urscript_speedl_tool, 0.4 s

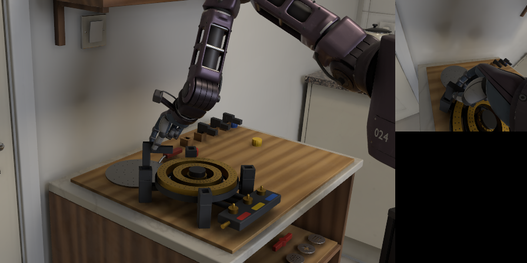R -78 457 1149, -42 90 -6, -13 0 99, 9, tips 14 28 105, 20 50 105, 3 48 105, -9 36 47, -18 35 43. Base. Camera 613, 2 34 94, 100 -5 0

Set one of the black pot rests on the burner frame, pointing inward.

speedl(in_tool([-0.006, -0.001, 0.015, 0.01, -0.06, -0.18]), a=5)
rq_move(255)
set_thumb([0.000, 0.000, 0.000])
set_index([0.000, 0.000, 0.000])
set_middle([0.000, 0.000, 0.000])
set_ring([0.000, 0.000, 0.000])
set_little([0.000, 0.000, 0.000])
set_base([0.000, 0.000, 0.000])
